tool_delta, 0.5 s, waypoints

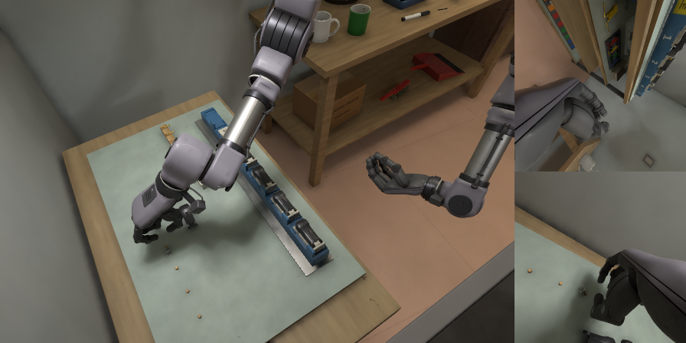R -242 641 339, 0 100 0, -93 0 -36, 9, tips 16 29 109, 22 63 109, 5 43 74, -11 40 66, -27 37 60. L 274 666 552, -57 -40 71, 51 -86 -8, 10, tips 15 -34 124, 22 -59 125, 5 -59 125, -12 -60 122, -31 -61 110. Base. Camera 707, -4 78 62, 100 5 0

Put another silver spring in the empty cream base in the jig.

R518505547499500500499t500500500i500501500m500501500r500499500l500499500 L499500500500500500499t500500500i500500499m500501499r500500500l500499500 B500500500
